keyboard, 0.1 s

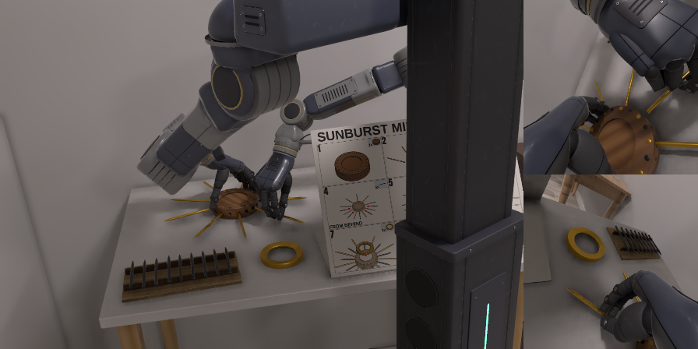R -18 653 1253, -1 100 0, -63 -1 -78, 1, tips 15 39 124, 24 56 125, 7 55 126, -10 43 56, -22 42 51. L -129 648 1346, -1 100 0, -77 -1 -64, 96, tips 14 19 120, 21 -110 121, 5 -110 124, -13 -105 121, -28 -103 103. Base. Camera 1479, -4 40 91, 100 9 0

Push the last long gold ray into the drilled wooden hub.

R> a1 f1 w1 x1
